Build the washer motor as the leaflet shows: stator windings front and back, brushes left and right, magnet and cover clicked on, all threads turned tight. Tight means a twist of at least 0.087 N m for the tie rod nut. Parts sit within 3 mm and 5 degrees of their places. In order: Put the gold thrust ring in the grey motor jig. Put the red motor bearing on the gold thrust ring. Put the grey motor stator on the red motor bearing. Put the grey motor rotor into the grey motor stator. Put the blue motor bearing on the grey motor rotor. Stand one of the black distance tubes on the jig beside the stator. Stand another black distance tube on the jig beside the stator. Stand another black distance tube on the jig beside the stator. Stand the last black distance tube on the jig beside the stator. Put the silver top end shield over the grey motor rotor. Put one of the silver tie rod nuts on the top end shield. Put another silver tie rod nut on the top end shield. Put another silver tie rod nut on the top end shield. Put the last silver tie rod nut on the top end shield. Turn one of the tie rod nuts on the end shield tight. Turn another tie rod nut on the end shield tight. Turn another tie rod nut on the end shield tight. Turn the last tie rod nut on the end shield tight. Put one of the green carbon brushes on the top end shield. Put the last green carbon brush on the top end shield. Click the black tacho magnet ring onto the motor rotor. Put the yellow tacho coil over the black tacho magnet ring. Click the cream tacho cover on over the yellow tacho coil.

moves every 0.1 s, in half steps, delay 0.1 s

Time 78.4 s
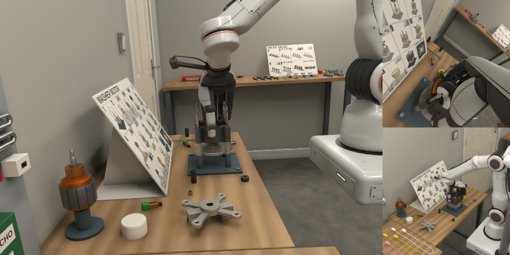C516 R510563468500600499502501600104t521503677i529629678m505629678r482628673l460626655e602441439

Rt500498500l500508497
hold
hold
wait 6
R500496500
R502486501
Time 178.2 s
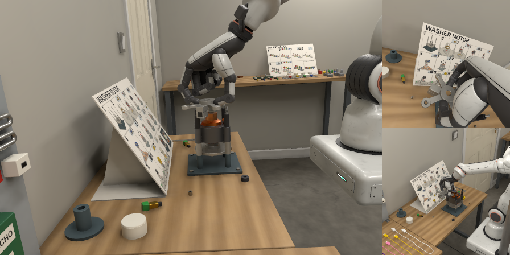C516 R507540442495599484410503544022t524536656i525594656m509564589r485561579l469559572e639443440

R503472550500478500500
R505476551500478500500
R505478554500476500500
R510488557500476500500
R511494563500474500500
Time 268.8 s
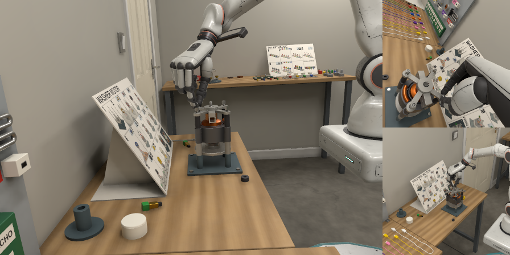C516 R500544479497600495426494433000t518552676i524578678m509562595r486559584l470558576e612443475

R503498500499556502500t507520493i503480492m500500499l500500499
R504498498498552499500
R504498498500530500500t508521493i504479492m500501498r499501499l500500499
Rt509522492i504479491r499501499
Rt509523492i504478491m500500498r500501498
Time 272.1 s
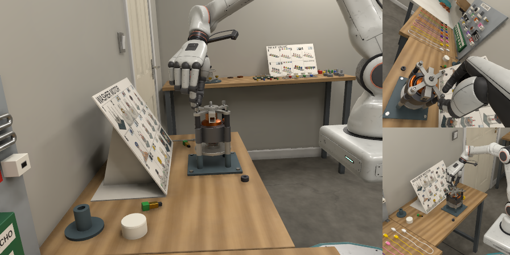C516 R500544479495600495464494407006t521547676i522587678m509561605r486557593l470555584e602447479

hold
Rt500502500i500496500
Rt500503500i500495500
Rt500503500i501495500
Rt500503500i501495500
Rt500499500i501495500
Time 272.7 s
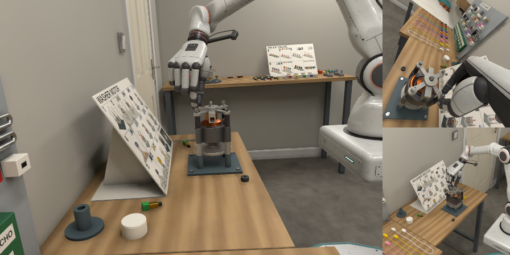C516 R500545479495600495464494407001t522549676i523582678m509561605r486557593l470555584e601447479

Ri500495500
Rt500506498i500494497m500500499
Ri501494497m500500498r500500498l500500498
Rt500507499i501493498m500500497r500500497l500501497
Rt500507499i501492498m500500496r500501496
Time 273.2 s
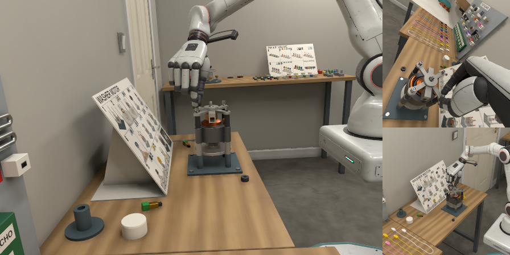C516 R500545479495600495464494407000t521551676i523578678m509562604r486557593l470555584e601447479

Ri502491497m500500496r500501497l501501498
Rt501509498i502490497r500501497l501500498
Rt501510497i502489496m500500498l501500498
hold
Rt501512496i502486495m500501498r500501498l500500498
hold
R502498501500516500500t501513496i502485495m500500498r500501498
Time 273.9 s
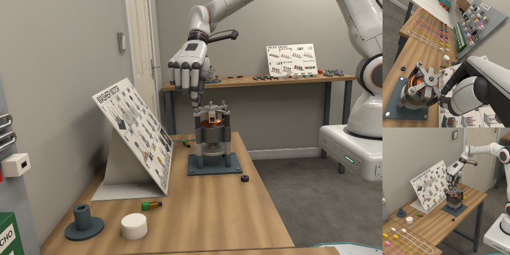C516 R500544479495600495464494407000t521552676i523578678m509562598r486558587l470557579e601447479

R502498501498540499500t502514496i503484494m500500498r500500498l501501499
R502498501498554499500t502515496i503483494m500500498
R502498501498558499500t503517495i503482493m500500498l501501499
R502498501498558499500
R502500501497558500500t506519494i502481493m500500498r500501498l500500499
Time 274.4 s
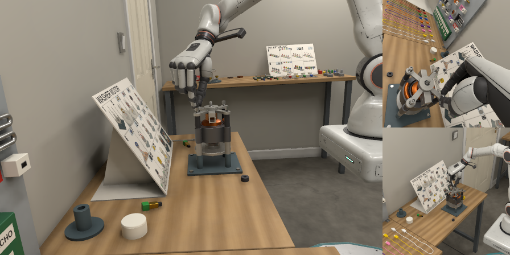C516 R500544479496600495433494426000t519552676i524578678m509563595r486559585l470558577e611444475

R503500502499558502500i503480492l500500499
R503498502500556500500t508521493i503479492l500500499
R504498498500540500500t508521493i504478491m500500499r499501498l500501499
hold
Rt508523492i504477490m500501498l501501499
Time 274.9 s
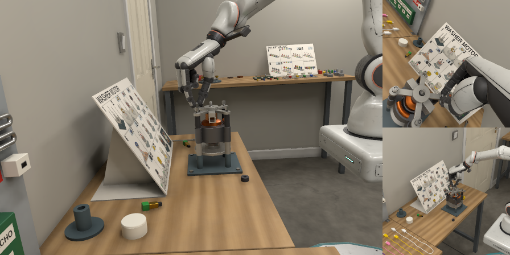C516 R500544480496600495406494467000t518553676i523577678m509563593r486560583l469558575e623441470

Ri504476489r500500499l501500499
Rt508522492i504478491l500500499
Rt504510497i502490497
Rt500499500i500501500m500499501r500500501l500500501
Ri500501500
Rt501498500i500501500
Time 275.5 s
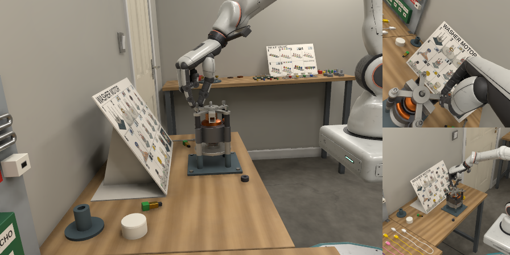C516 R500544480495600496405494468000t518552676i523579678m509563592r486560582l469559575e624440469

Rt501498500i500501500
Rt501497500i499503500
Rt503494500i499508499m500500503r500499503l500499502
Rm500501506l502496505
Rt502498500i499505500m500501506r500496506l501497505
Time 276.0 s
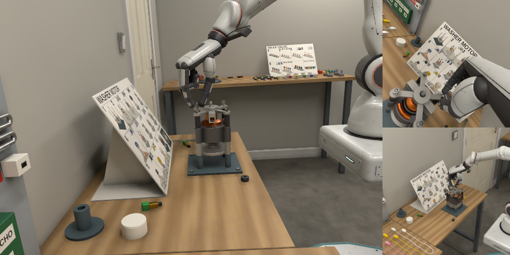C516 R500544480495600496406494468006t520546676i523584678m509563595r486559584l469558576e624440469

Rt501501501m500501505r500497505l501500502
R500490500r500498504l501500502
R502480501i500499500m499500503r500500503l501500502
R503470500r500500503
R503466500m500500502r500501502l500500503
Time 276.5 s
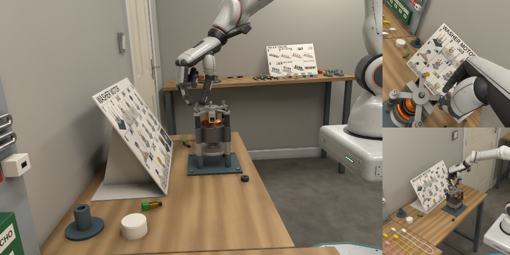C516 R500542480495600496406494468008t521546677i522587678m509564602r486556591l470556582e625440469

R500472500m500499502r500501502
Rl500500502
R502498501m500499502
Rm500499502
hold
hold
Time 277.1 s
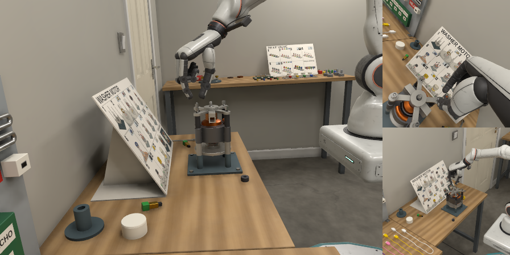C516 R500537480495600496406494468007t521546677i522587678m509562605r486557594l469556584e626440469

R510494490495494496500
R520490480492488494500
R530488473488480493500
R539486464483474490500
R543490459482472487500
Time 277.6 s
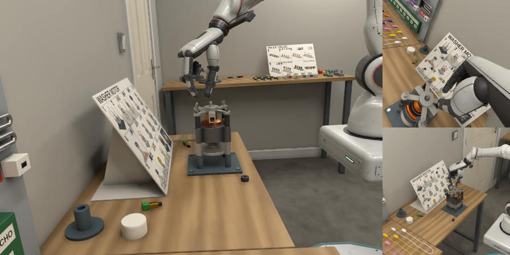C516 R505535474500599489410495457007t521546677i522587678m509562606r486557594l469556584e626440469

R541496455484472485500
R542502454483472483500
R541508455483474483500
R534512461486476485500
R527516470490482487500
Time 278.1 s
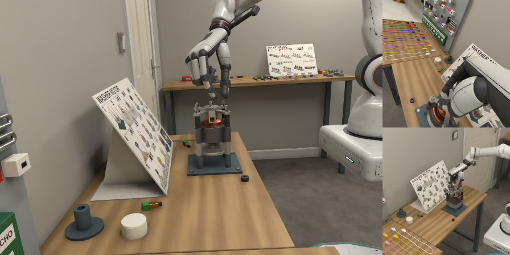C516 R517536462517596477423499437007t521546677i522587678m509562606r486557594l469556584e622441470

R516528485493490492500
R506538495
R503532500498498499500
R502522501
hold
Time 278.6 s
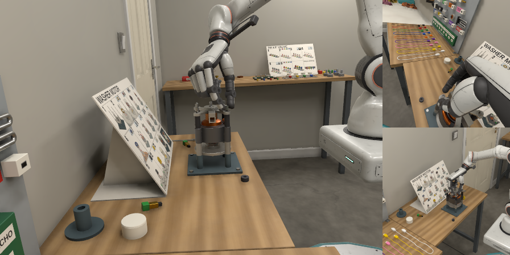C516 R520543458523594475428500431007t521546677i522587678m509562606r486557594l469556584e616442472

R503502500
hold
hold
R482498501
R470498497
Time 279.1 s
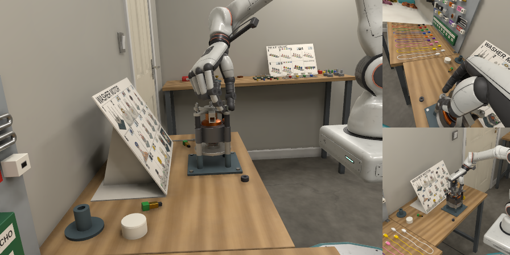C516 R520544458523594475427499431007t521546677i522587678m509562606r486557594l469556584e616442472

R490498480
R523498465t501502499
R546498489
R549502524t509508499
R519500549t503504499
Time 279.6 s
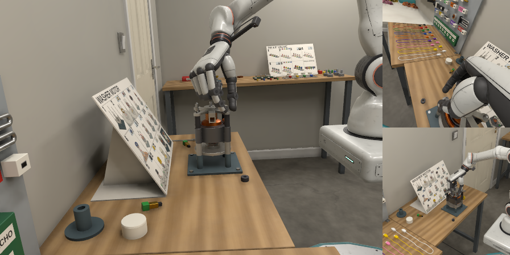C516 R522544456523594475428500431007t521545677i522587678m509562606r486557594l469556584e617442471

R483500547t500501500
R456500515t499499500
R456500475i500492498
R487498450i500498499
R523498455
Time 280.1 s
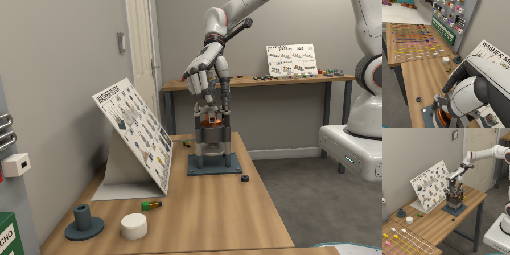C516 R516544458524594475428500431007t521546677i522586678m509562606r486557594l469556584e612443473

R547498490i500501501
R549502524t508507500i500501501
R517500547
R483498547t501501500
R458500513t499500500
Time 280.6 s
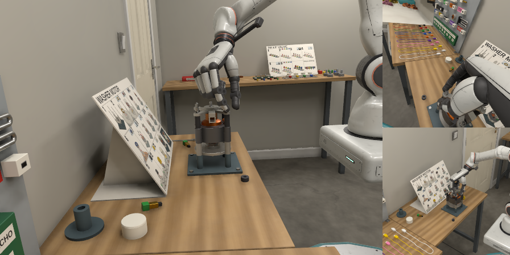C516 R523544460523594474427499431009t522547677i522593680m509562606r486557594l469556584e618441472

R458500476i500493498
R487500450
R522498457i500499500
R546498489t504503499i500501500
R549502524t508507499
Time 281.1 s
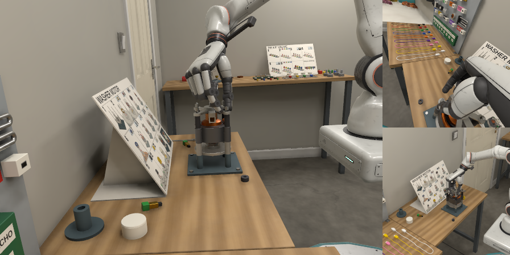C516 R520544455524594475428500431012t517541678i522586678m509562606r486557594l469556584e615442472

R517500547t503504499
R483498547t500501500
R458500513i499496499
R458500476t499499500i500493499
R489500452i500498500
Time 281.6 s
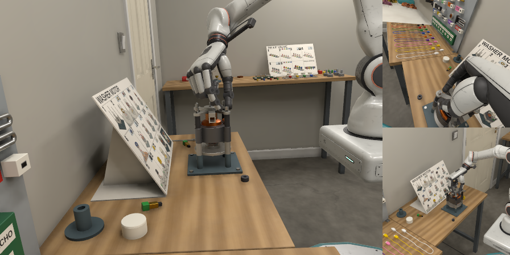C516 R518544461523594474428499431006t522547677i522587678m509562606r486557594l469556584e614442473

R522498454
R546498489t503503500
R548500526t507508499
R519500549
R482498544t501501500
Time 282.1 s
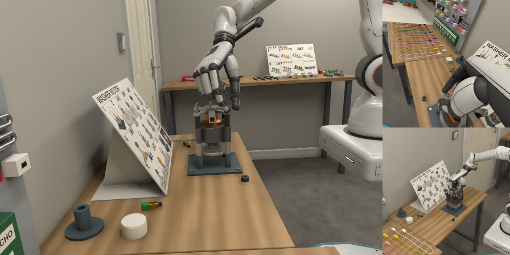C516 R524544459523594475427499431007t522546677i522587679m509562606r486557594l469556584e619441471

R458500513t499500500
R457500478i500493498
R487500453
R521498455i499500500
R546498489i500501500
